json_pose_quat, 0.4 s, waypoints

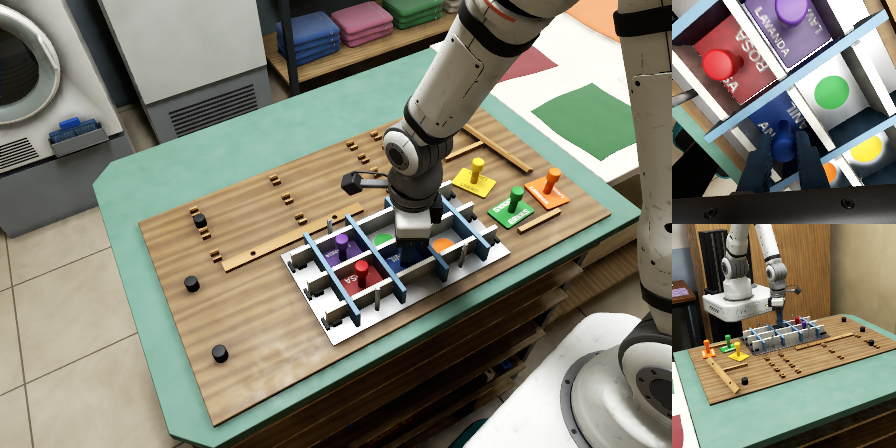R 433 -6 73, 1 0 -100, 74 -67 0, 20. Base. Camera 119 373 719, 51 -39 -77, -65 -76 -5
{"arm": {"position": [0.433, -0.006, 0.073], "rotation": [0.001, 0.913, 0.407, 0.003], "gripper": 0.020}, "base": [0.000, 0.000, 0.000]}

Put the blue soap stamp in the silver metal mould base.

{"arm": {"rotation": [0.002, 0.913, 0.407, 0.003], "gripper": 0.034}}
